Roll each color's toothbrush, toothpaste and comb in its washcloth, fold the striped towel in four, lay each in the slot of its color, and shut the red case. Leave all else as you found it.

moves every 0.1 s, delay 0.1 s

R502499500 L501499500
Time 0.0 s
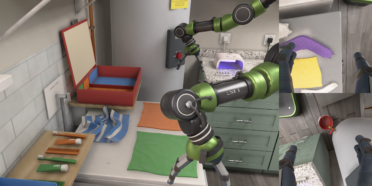C525 R577620607500600500406500534126t500425646i512574647m488574647e631535571 L538620374500600500594500466126t500575645i512426647m488426647e601548410

R501499499501499501500 L500498504500502501500
R501500498 L499497509499504502500
R501500498 L499497510499505502500
R502499499500499500500 L500497507
L501498503499502501500
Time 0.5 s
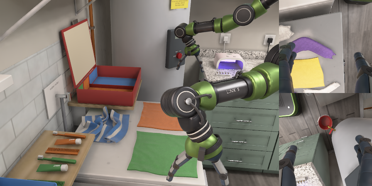C525 R577620606500600501406499533126t500425646i512574647m488574647e631536571 L537620376499600499593501462126t500575645i512426647m488426647e603549412

L501499501
hold
hold
R502499500
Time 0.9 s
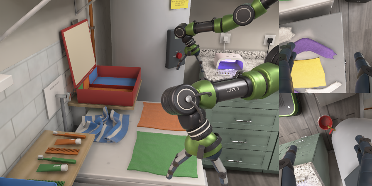C525 R577620606500600501405500532126t500425646i512574647m488574647e631535570 L537620377498600499592501461126t500575645i512426647m488426647e603550413

hold
L503498501
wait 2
L501498500
hold
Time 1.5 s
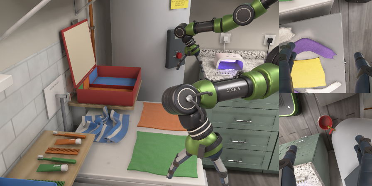C525 R577620607500600501405500532126t500425646i512574647m488574647e631535571 L538619377498600499592501461126t500575645i512426647m488426647e604550413

hold
R496502500501497504500 L499499502500502501500
R490505500501494508500 L497499504500503502500
R486508499501491510500 L495498506500505503500
R486507498501490511500 L494498507500506503500
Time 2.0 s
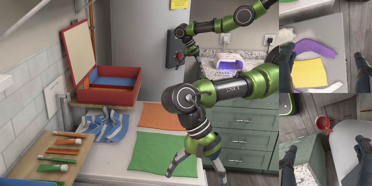C525 R573622607493600501404493527126t500425646i512574647m488574647e632537570 L536619378496600499591503458126t500575645i512426647m488426647e604550413

R486507496501489511500 L494498508500507503500
R487507495501488511500 L493497509500507502500
R486506494501487510500 L493497510500507502500
R487506493502487510500 L493496511499507502500
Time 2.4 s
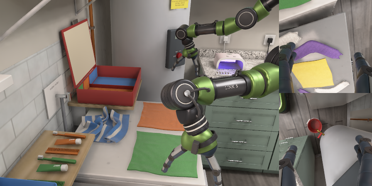C525 R568625605480598500403480513126t500425646i512574647m488574647e634540567 L533619381493600499587505451126t500575645i512426647m488426647e604551415

R487505492502486510500 L494497511499507503500
R489505491502485510500 L494496512500508503500
R490504490501484510500 L494496512500508503500
R491503489501484510500 L494496513500509502500
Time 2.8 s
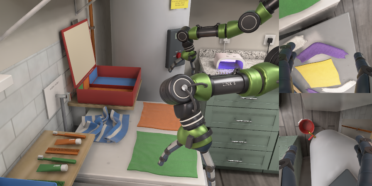C525 R563626602469595498405469495126t500425646i512574647m488574647e637544564 L531618385490600500582508443126t500575645i512426647m488426647e605552417

R492502488502483509500 L494496514500509502500
R494502487503482508500 L494496514500509502500
R495501486503482508500 L495495514500509502500
R496501485503481508500 L495495515499509502500
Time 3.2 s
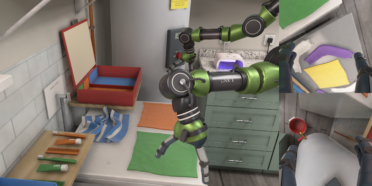C525 R559627597461592493412460474126t500425646i512574647m488574647e642549560 L528617389488599501575509434126t500575645i512426647m488426647e606553420

R497500485503481508500 L496494516499509502500
R499500484503480507500 L496494516499510502500
R501500483503480506500 L496494516500510502500
R502499483504480506500 L496495516500510502500
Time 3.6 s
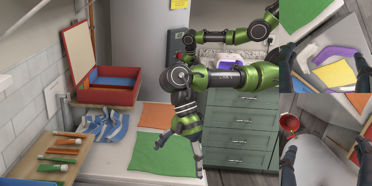C525 R558627592455588486424454453126t500425646i512574647m488574647e647553556 L526615395486599501566510426126t500575645i512426647m488426647e608554423

R504498483505480505500 L497494516500510502500
R506498483505480505500 L497494517499510502500
R507497483505479505500 L498493517499510502500
R508497484506479505500 L498494517499510501500
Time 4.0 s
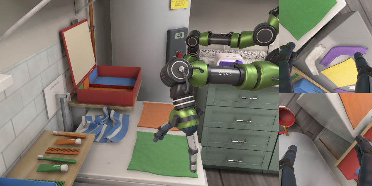C525 R559627585455587479441454434126t500425646i512574647m488574647e653557551 L524613401484599502557511418126t500575645i512426647m488426647e609555425

R509497484507479504500 L498493518499510501500
R511496484507480503500 L498493518499510501500
R512496484507480503500 L499493517499510501500
R513495485507480502500 L500494517499510501500
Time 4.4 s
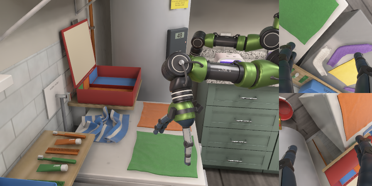C525 R563626580457587476462458418126t500425646i512574647m488574647e660561547 L523611407484599503546511412126t500575645i512426647m488426647e611556427

R514495486508480502500 L501493517499510501500
R515494487508480502500 L501493517499510501500
R516494487508480502500 L501493516499510501500
R516494488509481501500 L501493516499510501500
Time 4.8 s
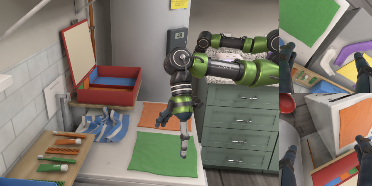C525 R567624575461588474485466407126t500425646i512574647m488574647e668564544 L523609413483598504535510407126t500575645i512426647m488426647e613558430

R517493489509481501500 L502493517499510501500
R517493490509482501500 L502493516499509501500
R517492491509482500500 L502493516498509501500
R518491491510483500500 L503493515498509501500
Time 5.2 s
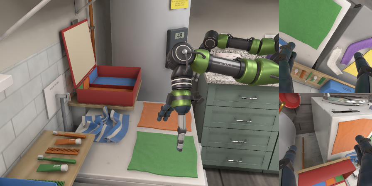C525 R573622571466591476507477403126t500425646i512574647m488574647e675566540 L524607418482598504524509403126t500575645i512426647m488426647e615559432

R518491492510483500500 L503493515498509501500
R518490494510484500500 L503493515499509500500
R518490495510484500500 L503493514499508500500
R518490495510485499500 L504493513499508500500
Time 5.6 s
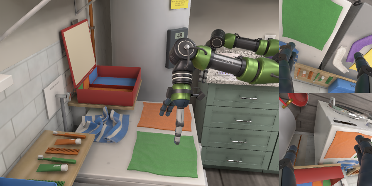C525 R579619569471594481526489404126t500425646i512574647m488574647e683567538 L524604424483598504513507401126t500575645i512426647m488426647e617559433

R517490495510485499500 L504494513498508501500
R517489496510486499500 L504493512498508501500
R517489497510487499500 L504494512498508500500
R517488498510488499500 L504494511499507500500
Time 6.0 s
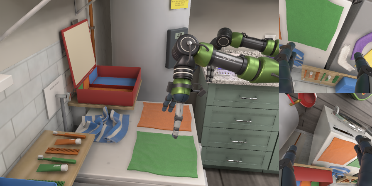C525 R585615568475596488542500409126t500425646i512574647m488574647e690567536 L525602428482598504503504400126t500575645i512426647m488426647e619560435

R516489498509488499500 L504494511499507500500
R515489499509489499500 L504494510499506500500
R514489499508490499500 L504494510498506501500
R515489500508491499500 L504495509498506500500
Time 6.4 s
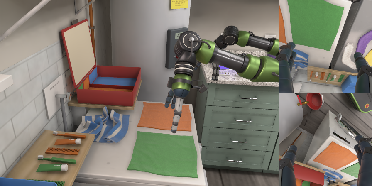C525 R590611567478597496554509417126t500425646i512574647m488574647e696567534 L526601432483598503495503400126t500575645i512426647m488426647e621561436

R514489500508491499500 L504495509499505500500
R514489500508492499500 L504495508499505500500
R512490500507492498500 L505495507499504500500
R511491500506494498500 L504496506499504500500
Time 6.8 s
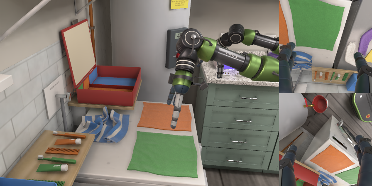C525 R595608567479598503563516424126t500425646i512574647m488574647e701567533 L527599435483598503489501401126t500575645i512426647m488426647e622561436

R508494500504496499500
hold
hold
R501500500
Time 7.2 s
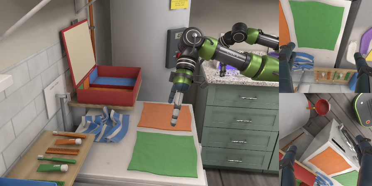C525 R596606568480598506566518427126t500425646i512574647m488574647e703567532 L528599435483599503487501401126t500575645i512426647m488426647e623561437

L502499500
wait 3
R502499500
hold
R502499499
hold
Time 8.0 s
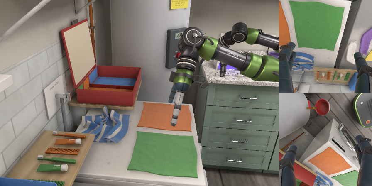C525 R597606568480598506566518427126t500425646i512574647m488574647e703567532 L528599435483599503487501401126t500575645i512426647m488426647e623562437

hold
hold
B500501499
B503507493
B508517481
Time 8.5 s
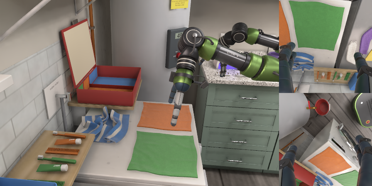C525 R597606567480598506565518427126t500425646i512574647m488574647e703567532 L528598436483598503487501401126t500575645i512426647m488426647e622562436

R500500499 B514530466
B519542453
B523551444
B526556438
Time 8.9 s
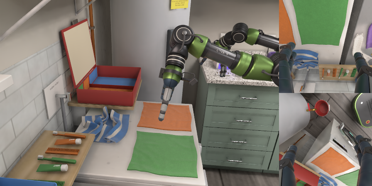C525 R597606567480598508557518420126t500425646i512574647m488574647e697567518 L514598444483598504476500403126t500575645i512426647m488426647e605561433

B528558435
B528557435
B526553439
B522546447
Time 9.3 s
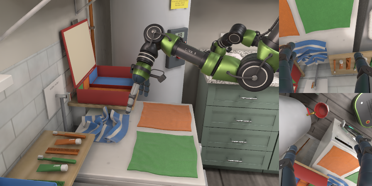C525 R595606564483598512541518411126t500425646i512574647m488574647e685567498 L490599458485599508459501409126t500575645i512426647m488426647e579561432

B517537458
B511526471
B506513485
hold
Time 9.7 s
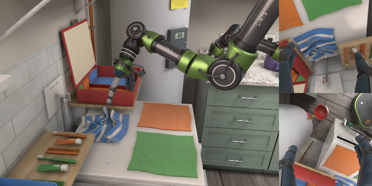C525 R594606564484598513531518407126t500425646i512574647m488574647e679566489 L478599470486599509449501414126t500575645i512426647m488426647e567562434

hold
hold
hold
hold
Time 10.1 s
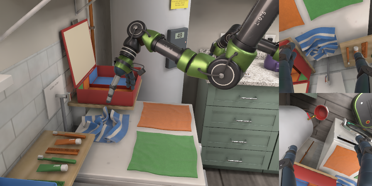C525 R596606565484598513531518407126t500425646i512574647m488574647e679567490 L480598471485598509449500414126t500575645i512426647m488426647e567562434

hold
hold
hold
hold
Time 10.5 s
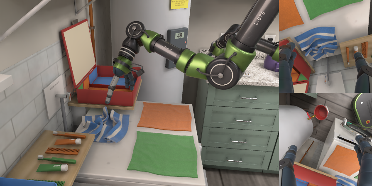C525 R594606564484598513531518407126t500425646i512574647m488574647e678567490 L479599470486599509449501414126t500575645i512426647m488426647e567562434

hold
hold
L498501496500499500500t500498500i500502500m500502500
L494503492500498499500t500496501i500503501m500503501
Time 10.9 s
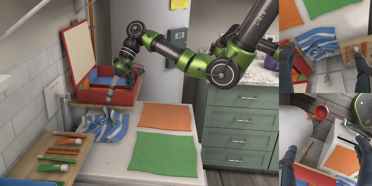C525 R595606564484598513531518407126t500425646i512574647m488574647e679567490 L479598471485598509449501414126t500575645i512426647m488426647e567562434

L491504489499497499500t500497500i500503500m500503500
L490504487499497499500t500496501i500504501m500504501
L490505486499496499500t500488504i500509503m500509503
L489505485499496499500t500496499i500504499m500504499
